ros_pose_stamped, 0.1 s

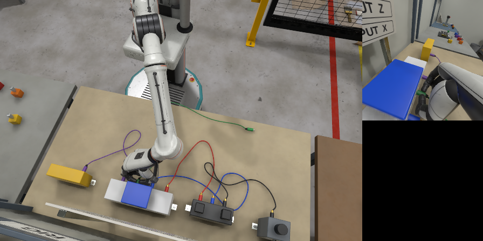R 783 251 857, 37 10 -92, 8 -99 -8, 0, tips 25 51 154, 26 80 157, 9 64 88, -15 62 79, -32 59 72. Base. Camera 891 495 1875, -40 -15 -90, -35 94 -1
pose: {position: {x: 0.7830, y: 0.2510, z: 0.8566}, orientation: {x: -0.980, y: -0.032, z: -0.192, w: 0.046}}
gripper: {position: 0.0000}
thumb: {thumb_x: 0.0247, thumb_y: 0.0513, thumb_z: 0.1539}
index: {index_x: 0.0258, index_y: 0.0800, index_z: 0.1568}
middle: {middle_x: 0.0093, middle_y: 0.0637, middle_z: 0.0884}
ring: {ring_x: -0.0148, ring_y: 0.0617, ring_z: 0.0789}
little: {little_x: -0.0316, little_y: 0.0595, little_z: 0.0721}
base: {forward: 0.0000, left: 0.0000, turn_left: 0.000}

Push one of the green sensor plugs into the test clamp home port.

pose: {position: {x: 0.7816, y: 0.2531, z: 0.8566}, orientation: {x: -0.980, y: -0.033, z: -0.191, w: 0.046}}
gripper: {position: 0.0010}
thumb: {thumb_x: 0.0247, thumb_y: 0.0492, thumb_z: 0.1539}
index: {index_x: 0.0259, index_y: 0.0803, index_z: 0.1564}
middle: {middle_x: 0.0092, middle_y: 0.0637, middle_z: 0.0885}
ring: {ring_x: -0.0144, ring_y: 0.0615, ring_z: 0.0786}
little: {little_x: -0.0306, little_y: 0.0595, little_z: 0.0721}
base: {forward: 0.0002, left: 0.0001, turn_left: 0.000}
